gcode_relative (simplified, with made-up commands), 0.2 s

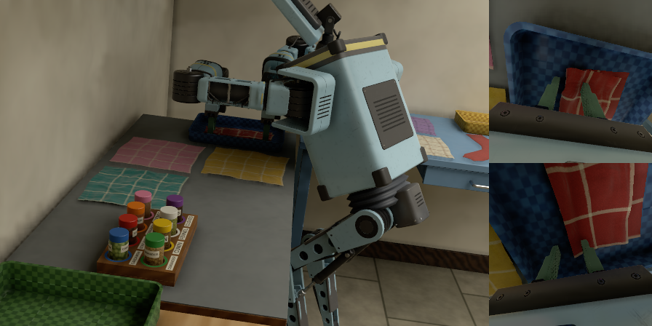R 328 3 31, 5 -8 -100, 52 -85 9, 38. L 502 106 30, 6 -7 -100, 50 -86 9, 38. Base. Camera -826 1791 720, 53 -77 -35, -79 -60 11

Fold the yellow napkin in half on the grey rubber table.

T1 G91 G1 X-2.0 Y3.7 Z2.1 A3.4 B2.5 C0.1 S38.0
T2 G91 G1 X-1.8 Y3.5 Z1.9 A3.4 B1.9 C0.0 S38.2
